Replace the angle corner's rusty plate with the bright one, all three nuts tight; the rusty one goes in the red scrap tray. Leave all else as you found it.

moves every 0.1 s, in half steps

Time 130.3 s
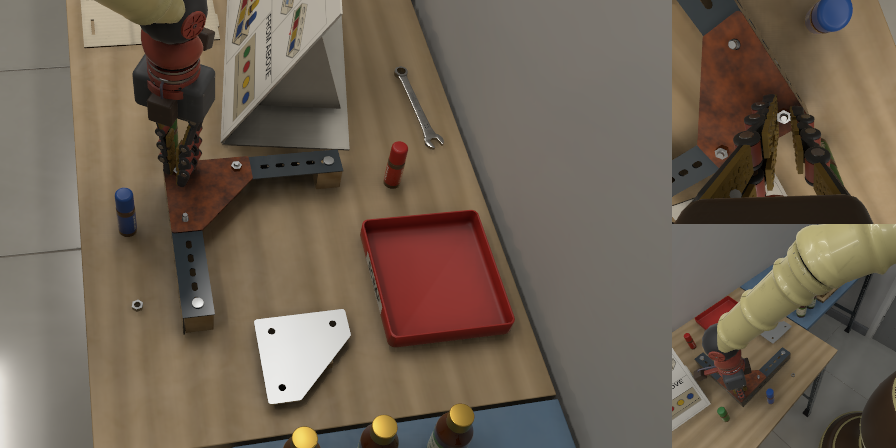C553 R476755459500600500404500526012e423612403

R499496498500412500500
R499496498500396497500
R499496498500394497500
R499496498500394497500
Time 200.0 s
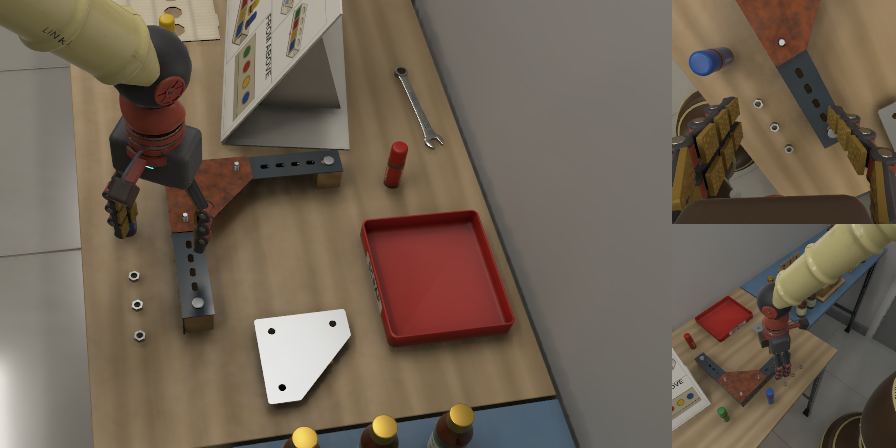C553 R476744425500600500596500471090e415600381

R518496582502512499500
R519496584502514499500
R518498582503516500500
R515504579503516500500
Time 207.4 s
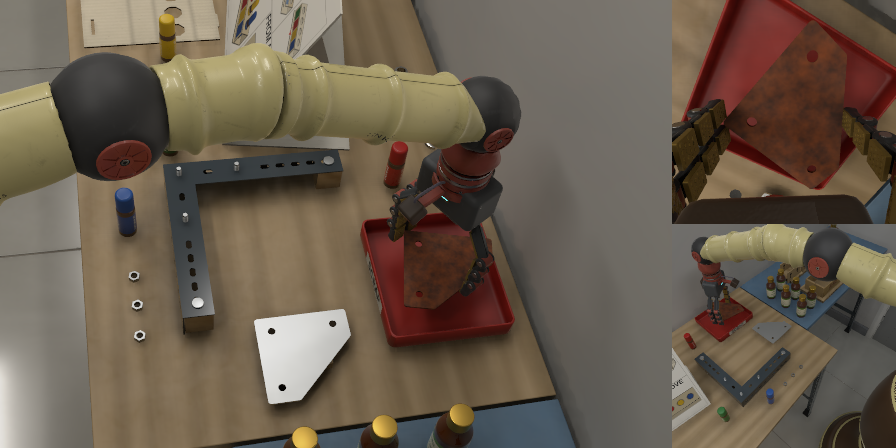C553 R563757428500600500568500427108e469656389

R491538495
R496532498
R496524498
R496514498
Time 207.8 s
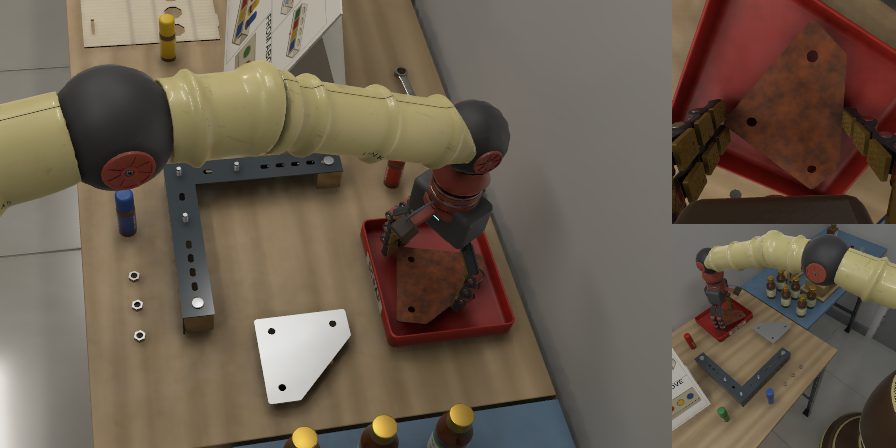C553 R562765428500600500568500427108e470660389

R496506498
R496504498500500500510
R496502498500500500509
hold
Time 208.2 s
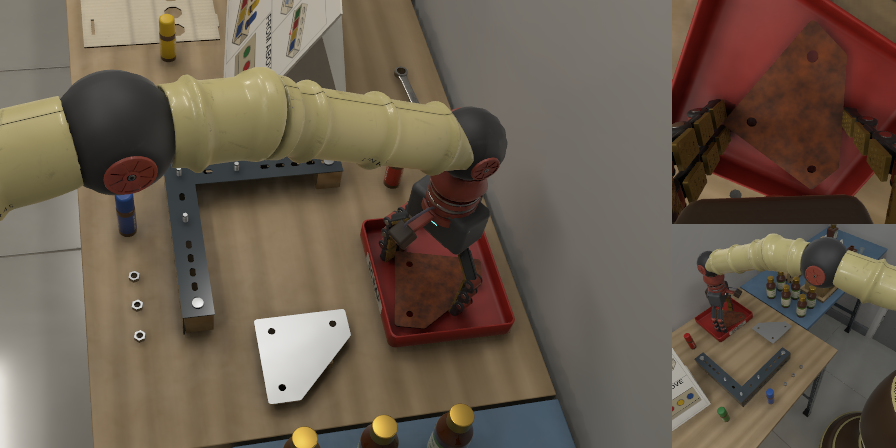C553 R562768428500600500568500427108e470661389

hold
hold
hold
hold
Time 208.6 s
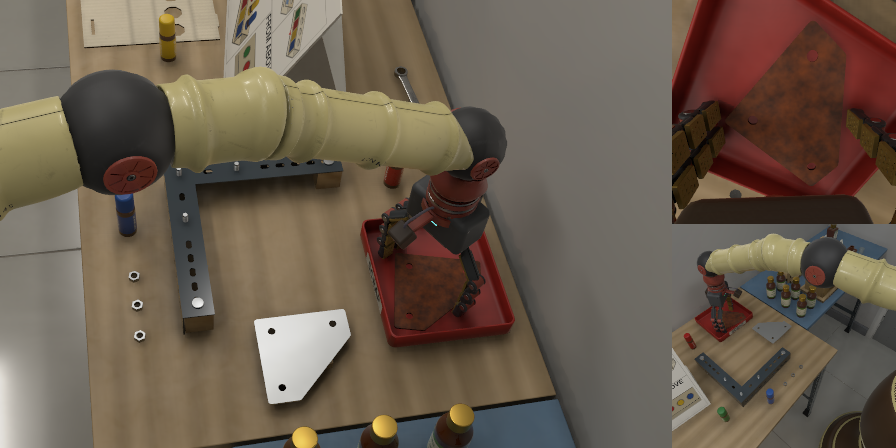C553 R562768428500600500568500427117e470661389

hold
hold
hold
R496494498
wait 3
R495466496
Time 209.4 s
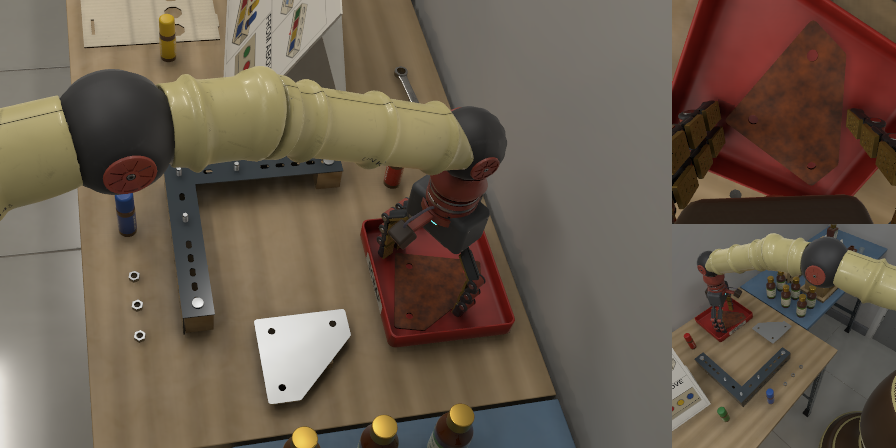C553 R562767427500600500568500427117e470661389

R493438498500498500505
R488428494500494500500
R475446484500490500500
R452468467500488500500
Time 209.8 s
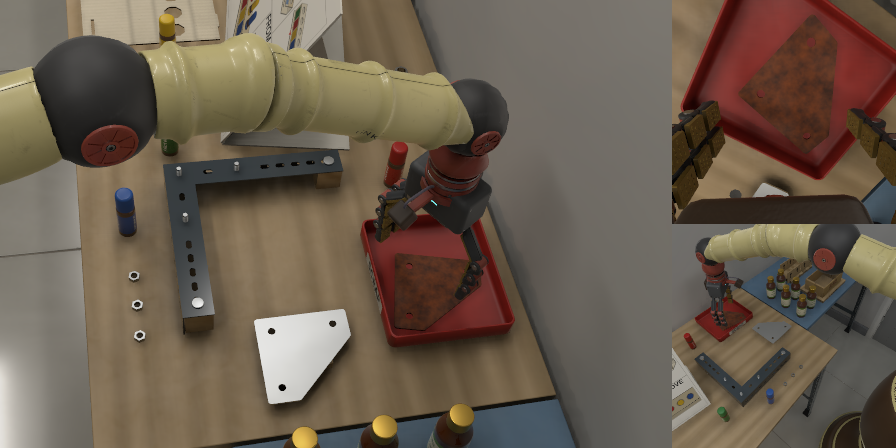C553 R559755425500600501572500431119e467650388

R425486449500488500500
R412494441500490500500
R410492443500490500500
R410496443498490501500
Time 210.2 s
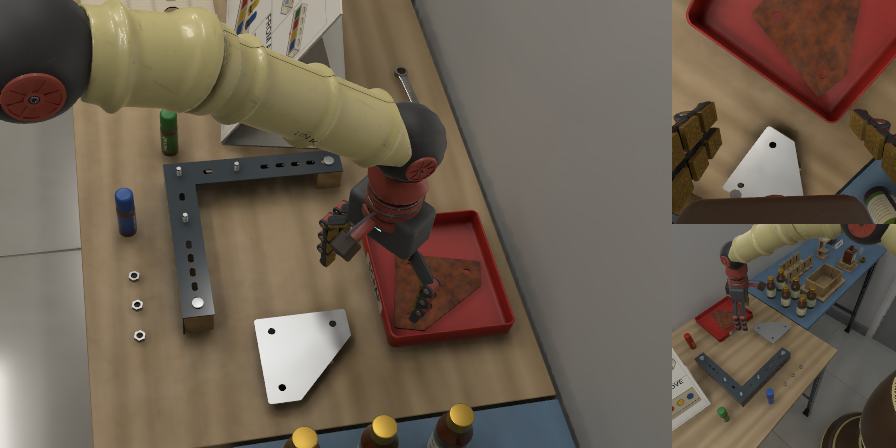C553 R540754413501600501578500437122e456631381

R413498443498490501500
R413498443500490503500
R417496445500490503500
R433496456500490503500
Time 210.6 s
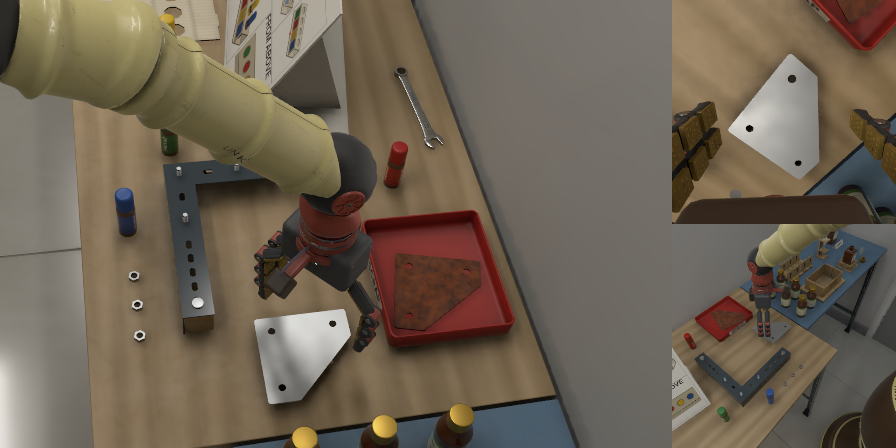C553 R522754401501600501582500443122e446618374

R452496471498490501500
R476498485498492501500
hold
hold
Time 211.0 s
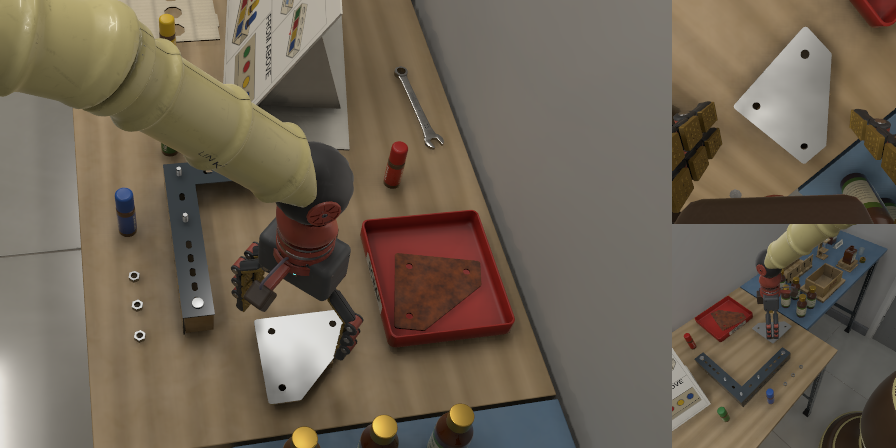C553 R518754398501600501585500447122e442615372

hold
hold
hold
R493514498
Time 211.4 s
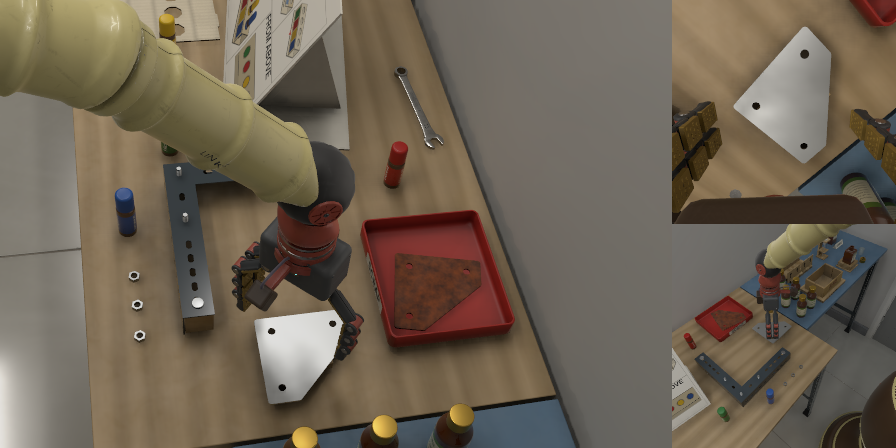C553 R518754398500600500585500447122e442615372

R490532497500502500500
R493540498
R499532498
R497524500
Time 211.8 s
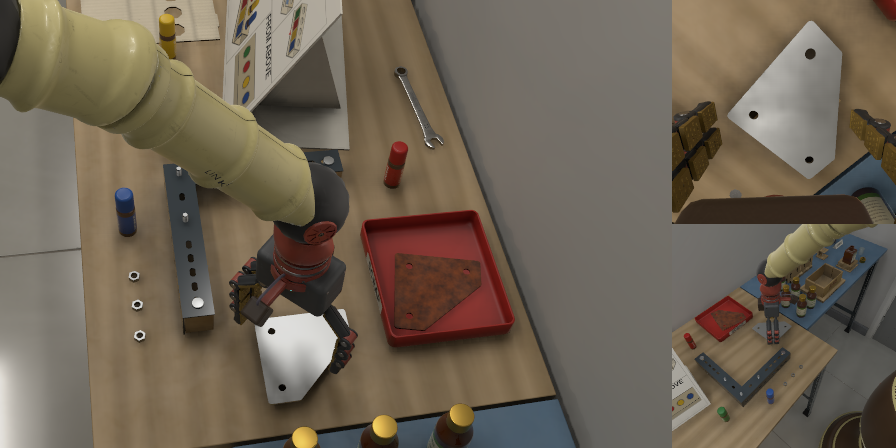C553 R517763398500600500584500446122e445619374

R497516500
R497510500
R498506497
R498502497
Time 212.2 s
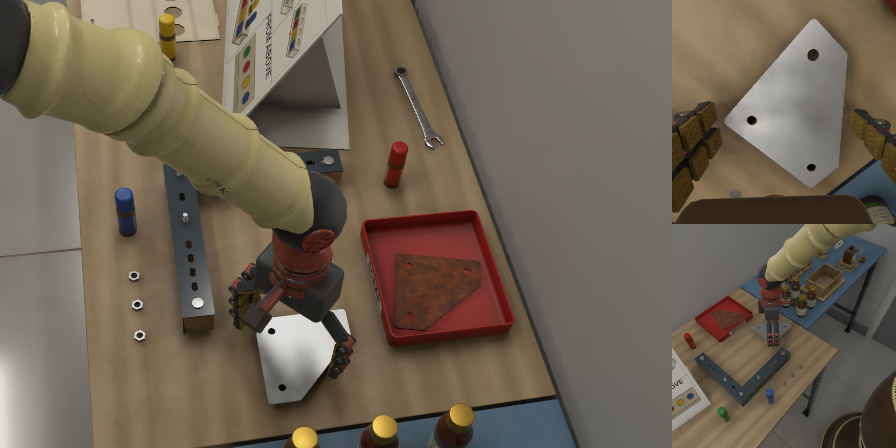C553 R517766398500600500584500446122e447621374

hold
R497496500
R497496500500500500460
R499496498500500500460
R499498498500500500460
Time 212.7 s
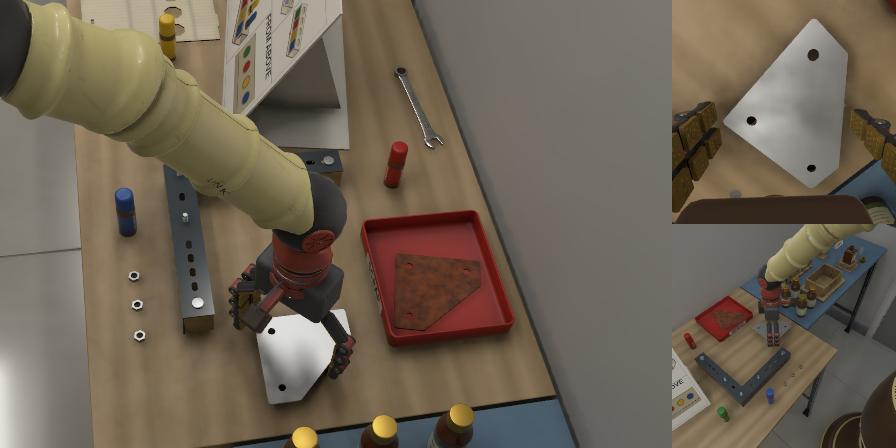C553 R517766398500600500584500446122e447621374

hold
R497496500500500500460
R497496500500500500460
R497496500500500500490
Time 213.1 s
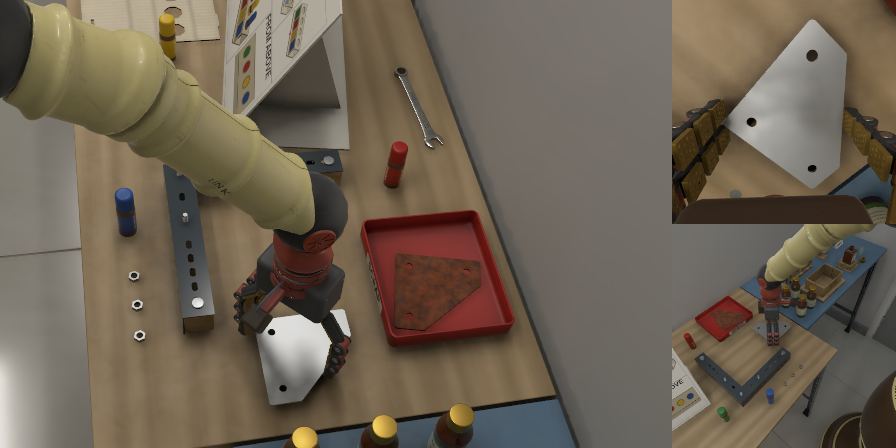C553 R517766398500600500584500446109e447621374

R497496500500500500490
R497496500500500500490
hold
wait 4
R497488500
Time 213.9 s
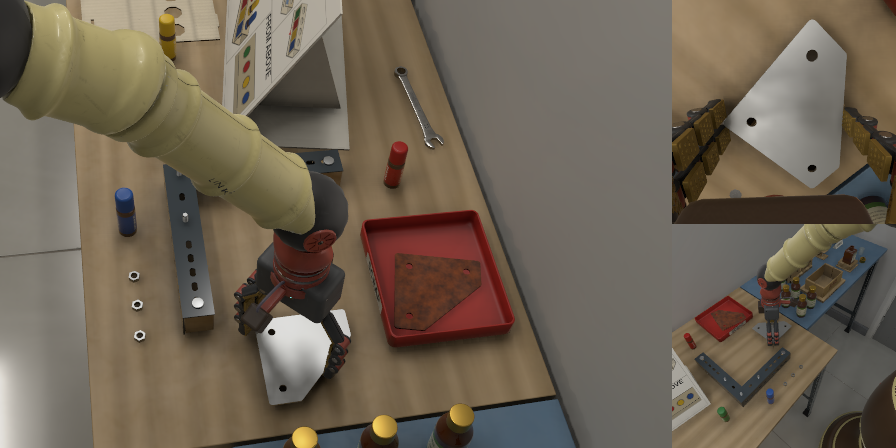C553 R517766398500600500584500446108e447621374

R496476498
R497454500502506499500
R495438504500510500500
R485430519500510500500
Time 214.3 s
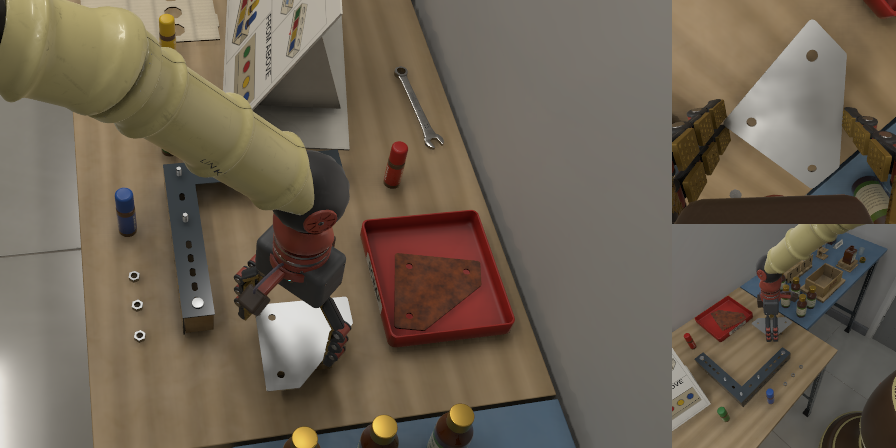C553 R517756399500600500581500442108e443616373

R472436542
R457458566500500500500
R449482582500496500500
R443498587500494500500
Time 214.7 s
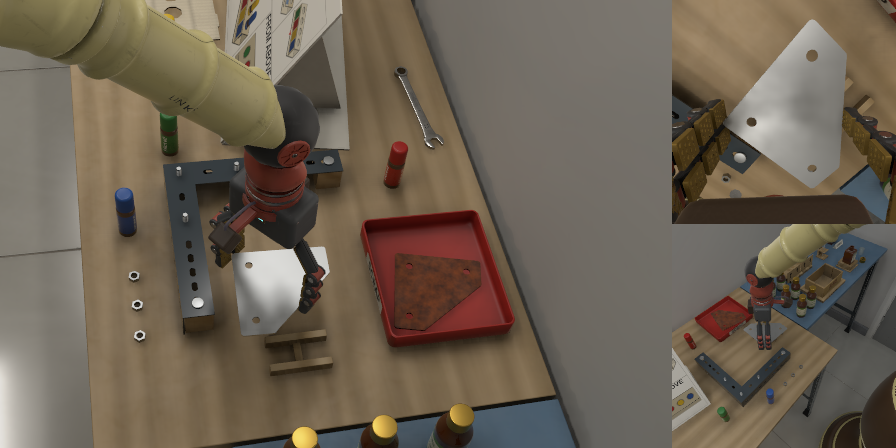C553 R507750414501600500582499442108e436611378

R444496588501494502500
R445494585501494502500
R445494585503494500500
R443494587503494500500
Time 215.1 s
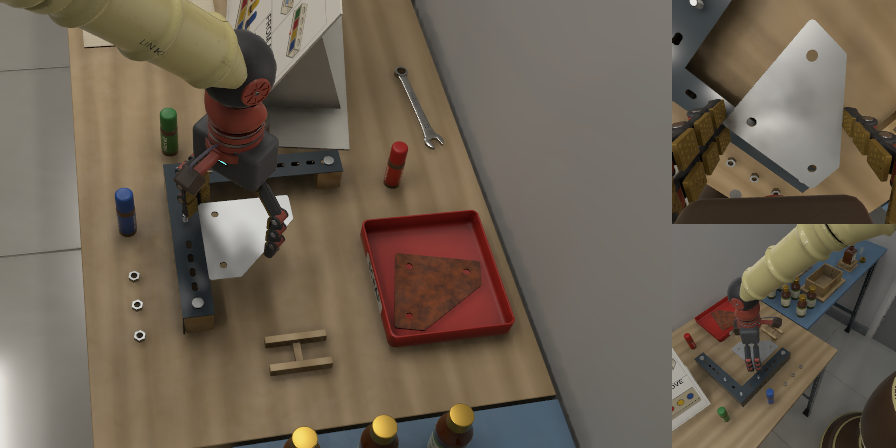C553 R495750434500600500584500446108e430611387

R443494587501494502500
R446496587500494500500
R448498580
R463508556503502500500
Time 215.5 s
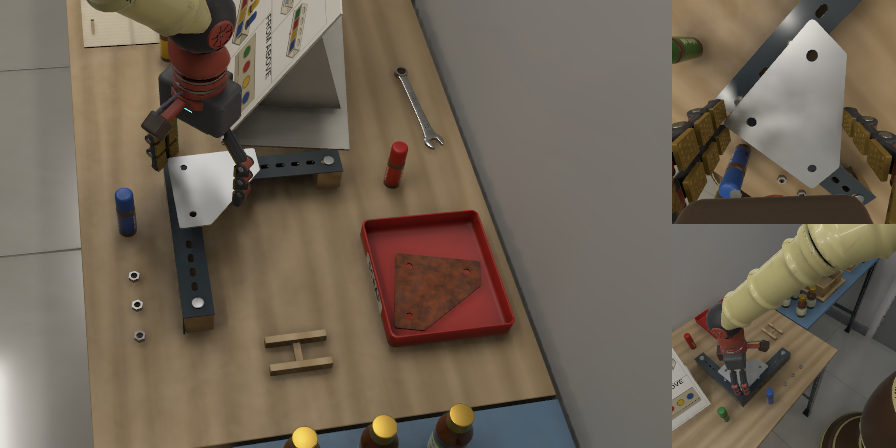C553 R484750452500600499585499448108e425612397

R479518529503506500500
R492514509
hold
hold
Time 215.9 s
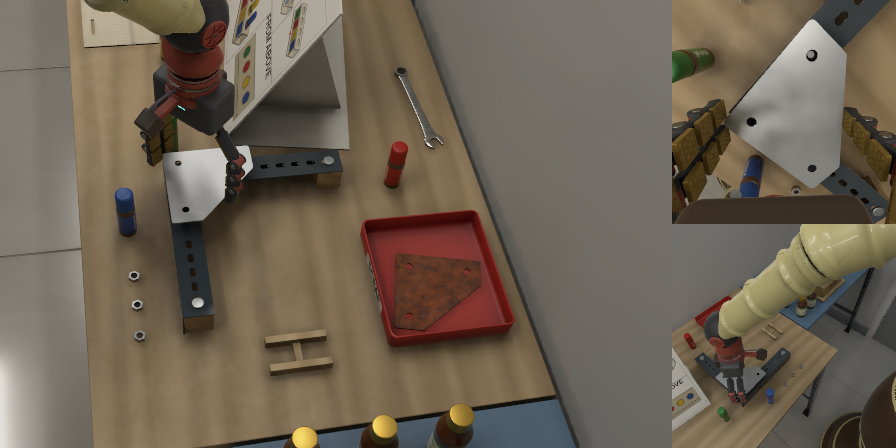C553 R482753454500600500584500446108e425614400

hold
hold
hold
R499496498
R500496500
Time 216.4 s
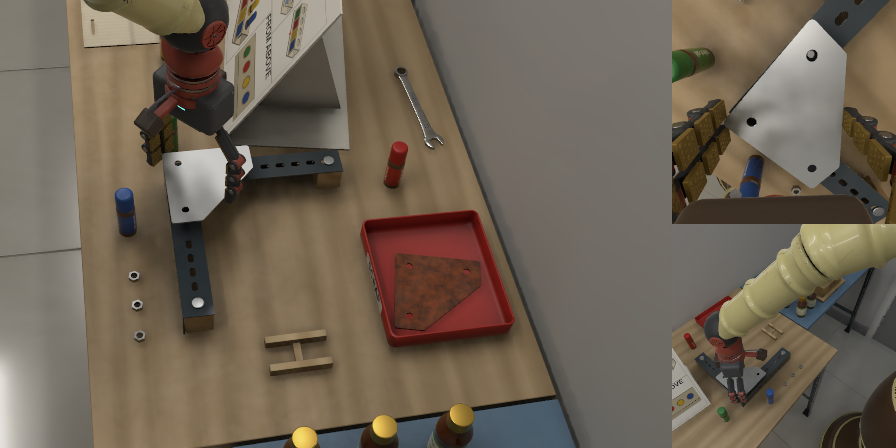C553 R482753454500600500584500446108e425614400

hold
R499496498
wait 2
R496500498500502500500
R497506500500504500500
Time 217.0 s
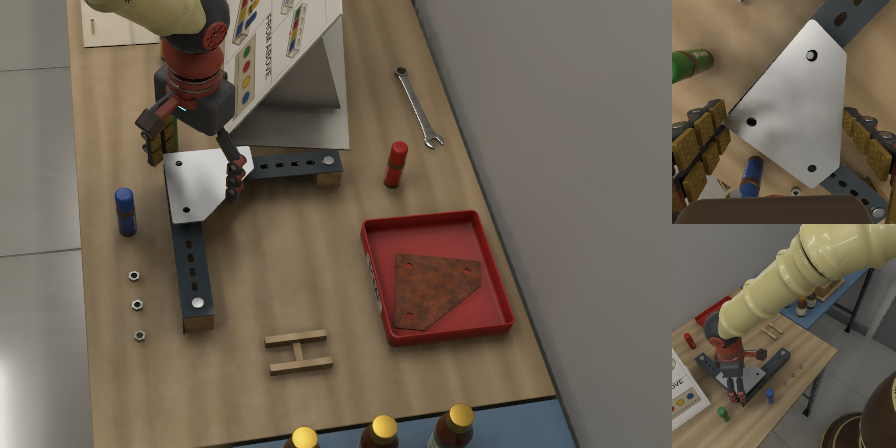C553 R483754454500600500584500446108e425614400

R497508500
R497506500
R496504498
R498504497
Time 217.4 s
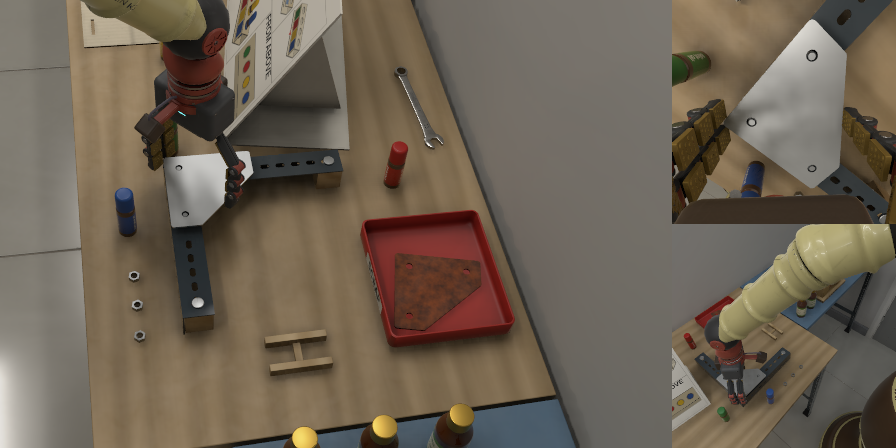C553 R482757455500600500583500445108e426615401

R499504498
R499504498
R497502500
R497500500
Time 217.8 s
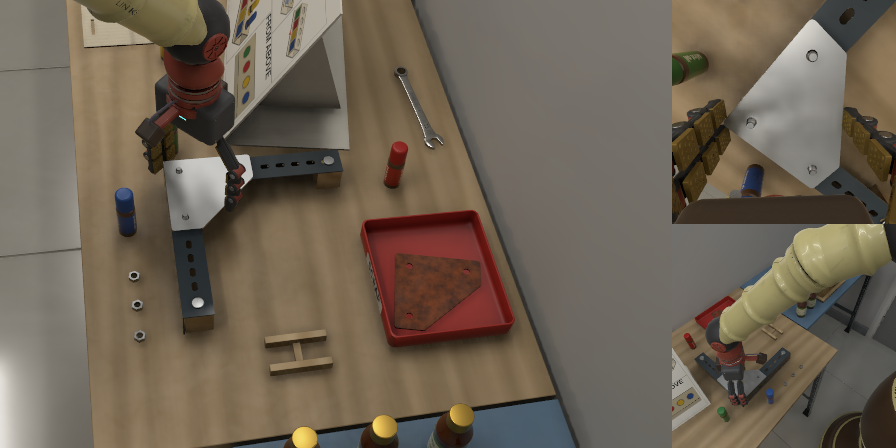C553 R482758455499600500583501445108e427617401

R499500498
hold
hold
hold
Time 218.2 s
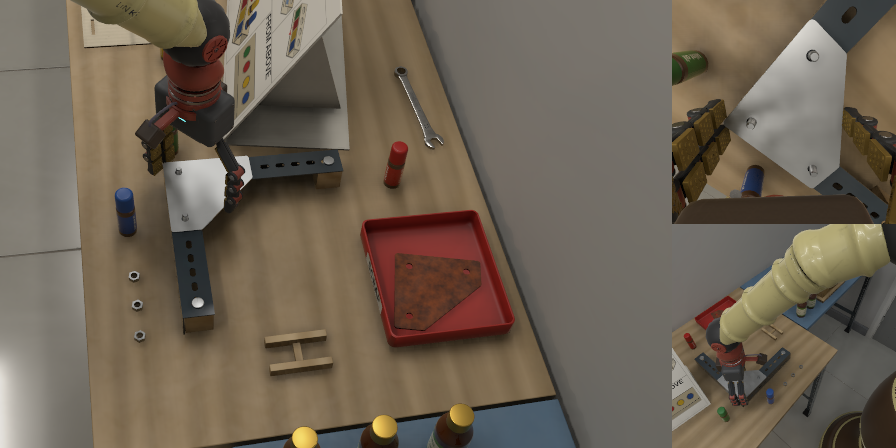C553 R482759455499600500583501445108e427617401

R499496498502500499510
hold
Re510502513
hold
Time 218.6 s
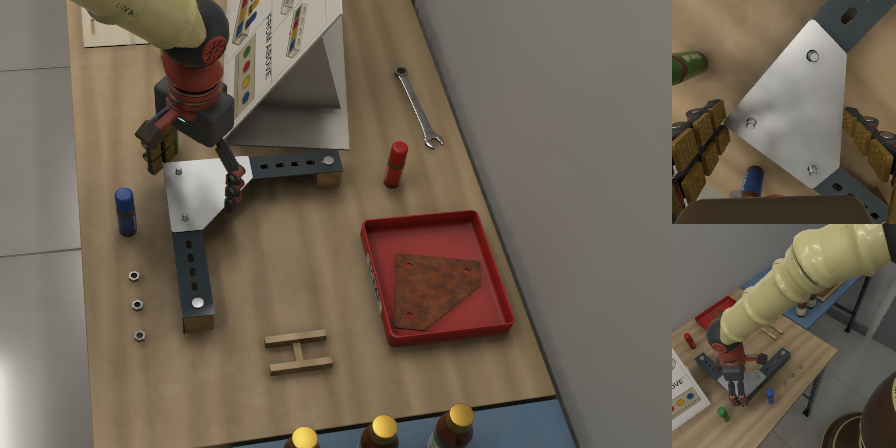C553 R483759455500600501584500445111e427616401

hold
hold
R496494498
R496482498
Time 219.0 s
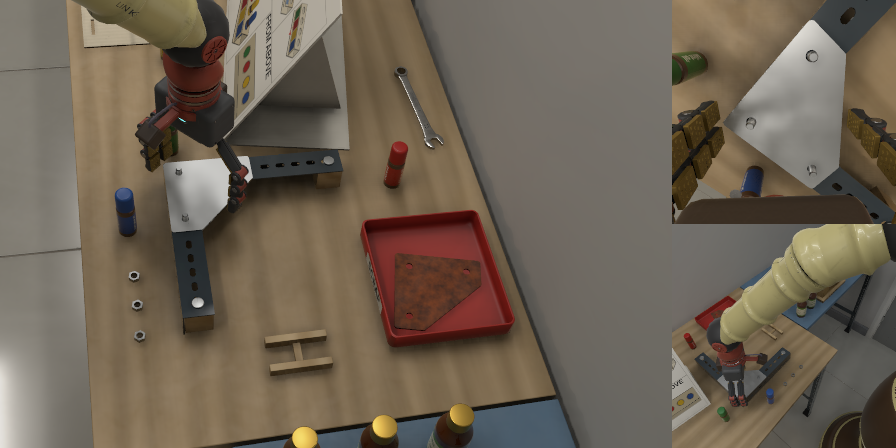C553 R483759455500600501583500445118e427616401

R498470497500496500460
R497456492499474498460
R494450482499452498460
R487464454500446500500
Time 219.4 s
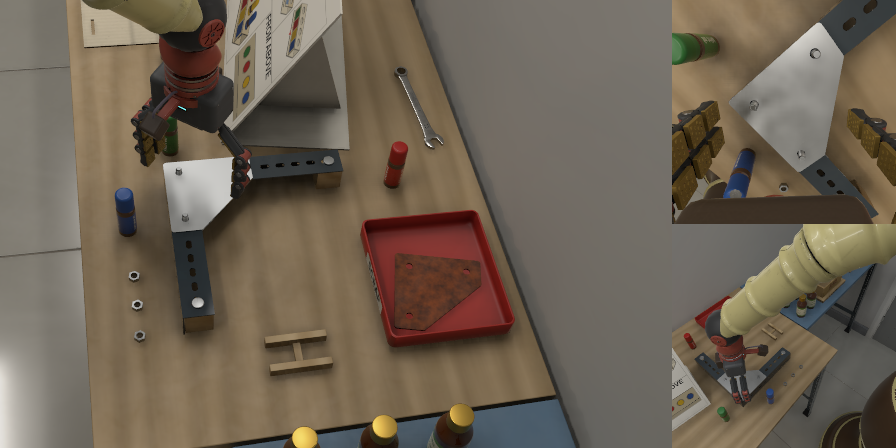C553 R482752454501600500590500457118e424611398

R483482425500448500500
R477494411500450500460
R476496410498450501460
R476498410497450500460
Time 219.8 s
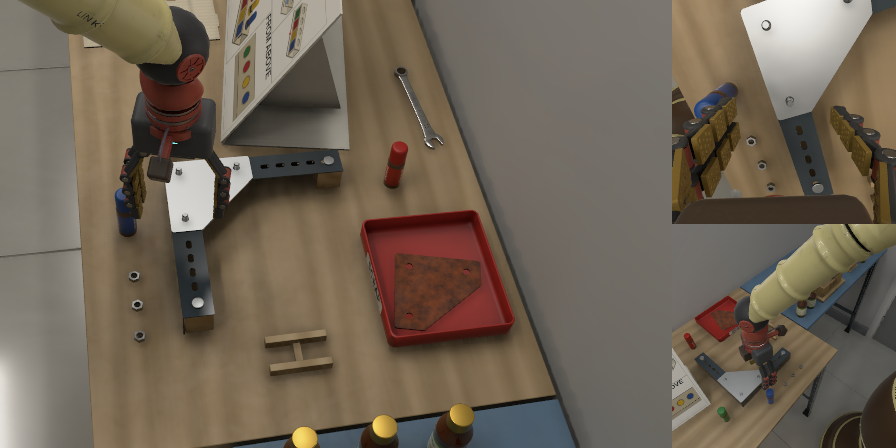C553 R478749435500600501600500501086e420605388

R477498411499452498460
R477496411499452498460
R477496411497452500460
R477498411497454500464
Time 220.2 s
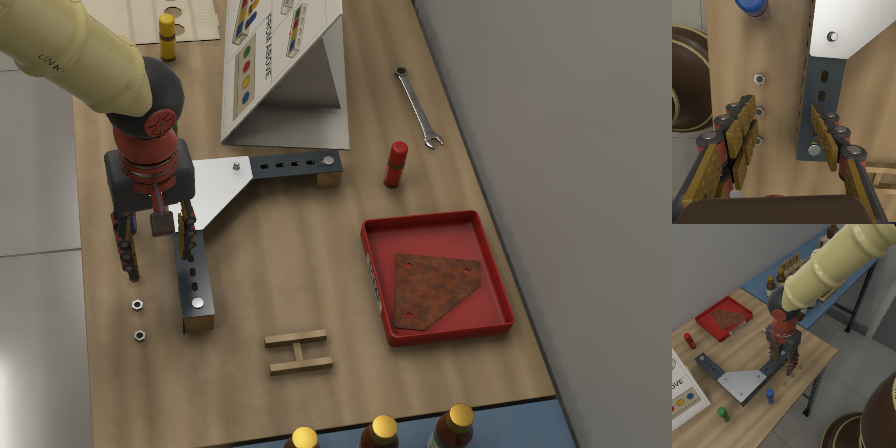C553 R474749418501600501594499533054e416599378

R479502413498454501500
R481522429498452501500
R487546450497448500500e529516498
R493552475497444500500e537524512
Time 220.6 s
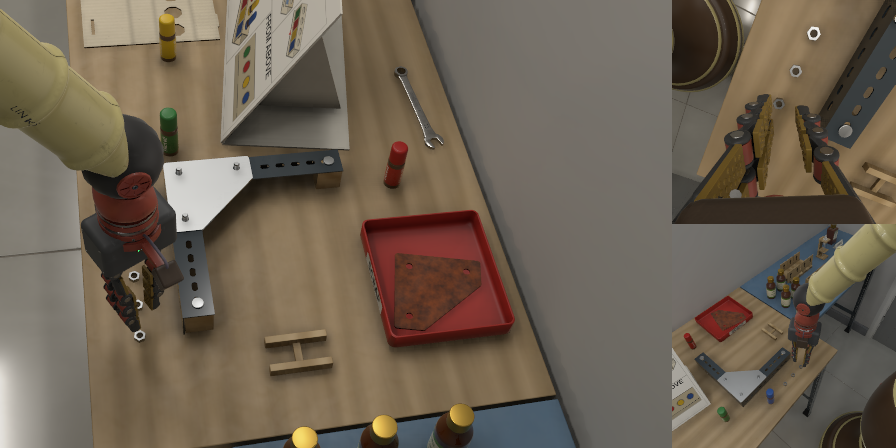C553 R470754401500600501573500569023e417599372

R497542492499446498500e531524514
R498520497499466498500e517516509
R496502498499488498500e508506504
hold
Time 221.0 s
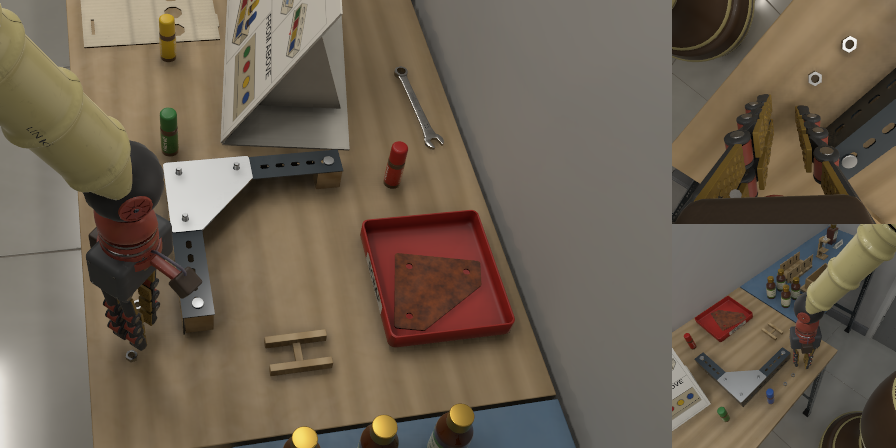C553 R470761400500600500552500585023e420602374

hold
hold
R480498477500492500500
R461498456500486500500
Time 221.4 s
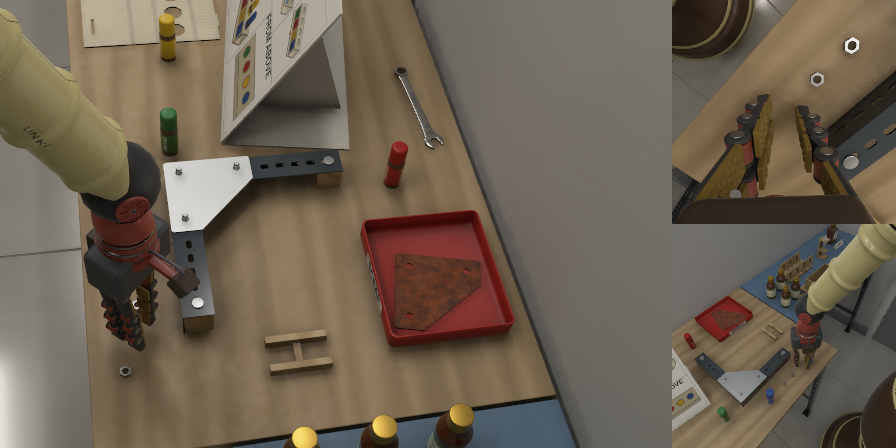C553 R468761398500600500550500587023e419602373

R455496451502484499500
R462496461502484499500
R479498476500488500500
hold
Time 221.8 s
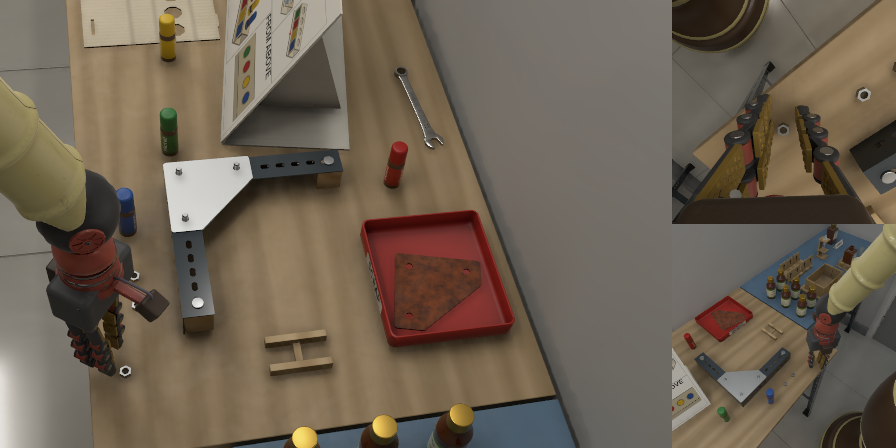C553 R461761390501600501540499591023e415599368

R497498500498500501500
hold
hold
hold
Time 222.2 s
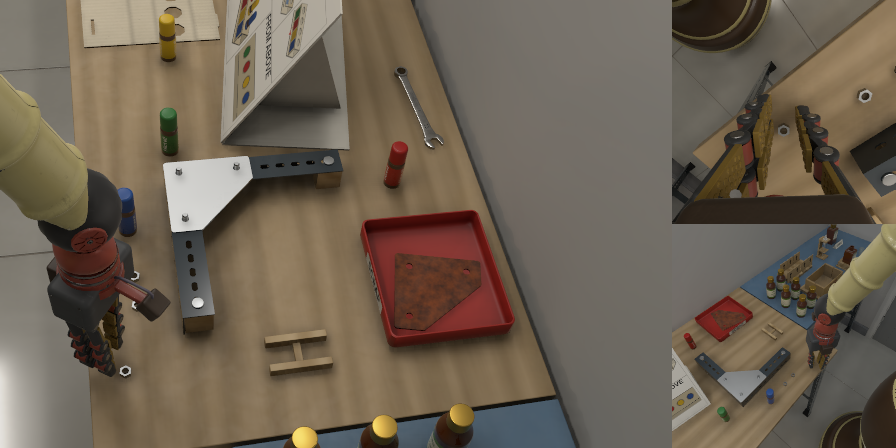C553 R461761390500600500540500591023e415599369

hold
R517498489500504500500
R534502482500508500500
R531512484500508500500
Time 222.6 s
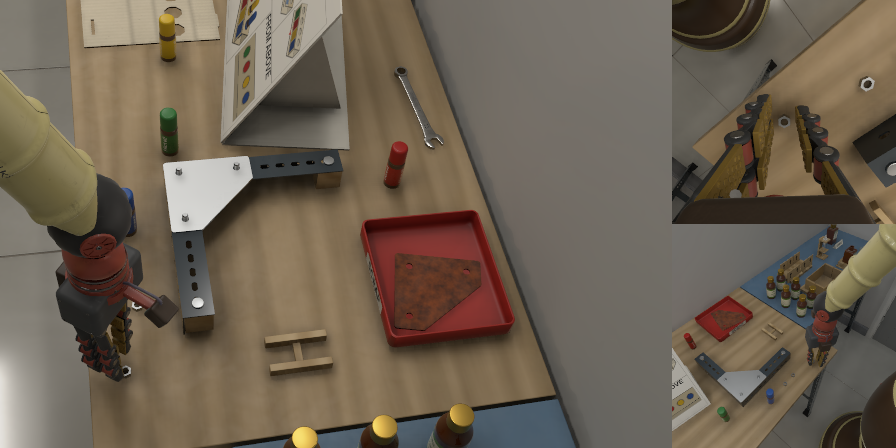C553 R465761388500600500543500590023e418600368

R515522491
R502520496
R498512497
R496504498
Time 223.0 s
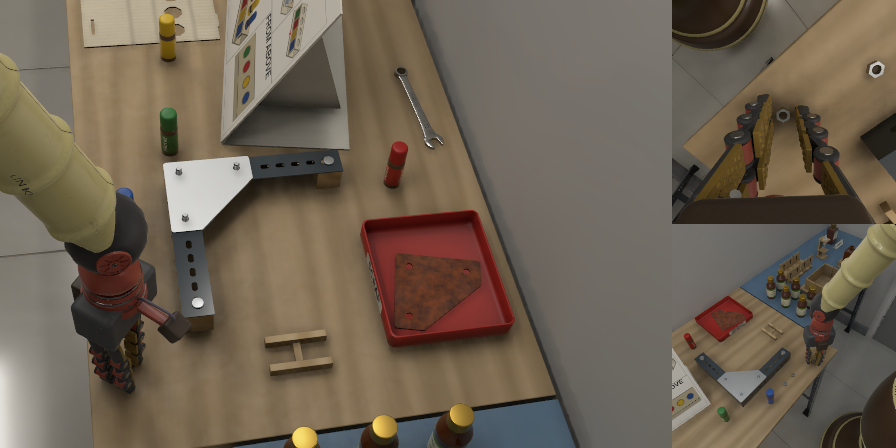C553 R467766387500600500544500590023e422603369

hold
hold
R499498498500500500477
hold
